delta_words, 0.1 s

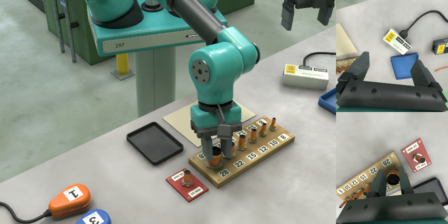R 104 660 698, 7 97 -25, -97 0 -26, 29. L 355 537 1055, 0 100 0, 97 0 26, 94. Camera 729, 0 62 78, 100 0 0

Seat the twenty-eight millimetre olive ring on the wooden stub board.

R left 1 down 2 away 2 tipaway 0 close 28 L right 0
